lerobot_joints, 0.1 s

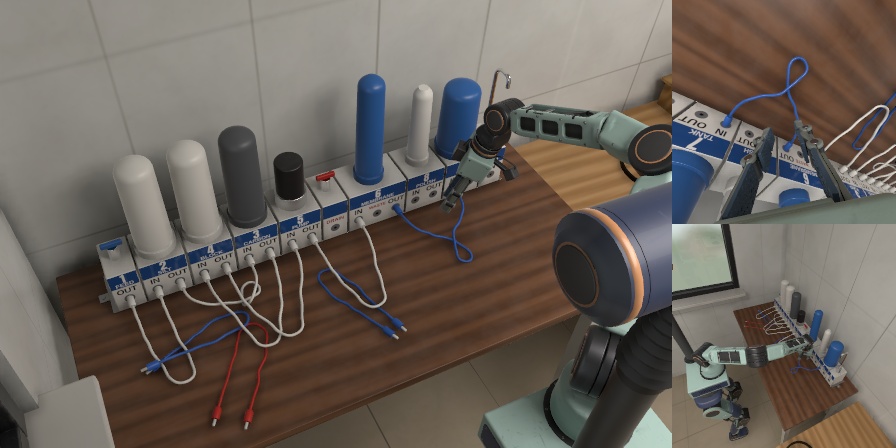R joints 50 61 59 84 -44 51 -36, 640 -88 133, 21 23 -95, -76 65 -1, 37. Torso joints 406. Base. Camera -316 605 1298, 62 -26 -74, -39 -92 -1
{"j1.pos": 50.1, "j2.pos": 61.2, "j3.pos": 59.4, "j4.pos": 84.2, "j5.pos": -44.3, "j6.pos": 51.4, "j7.pos": -36.3, "grip.pos": 27, "t1.pos": 406.2, "forward.pos": 0.0, "left.pos": 0.0, "turn_left.pos": 0.0}

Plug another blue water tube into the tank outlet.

{"j1.pos": 50.6, "j2.pos": 63.9, "j3.pos": 63.4, "j4.pos": 83.5, "j5.pos": -44.2, "j6.pos": 57.6, "j7.pos": -52.0, "grip.pos": 27, "t1.pos": 406.2, "forward.pos": 0.2, "left.pos": 0.0, "turn_left.pos": 0.0}
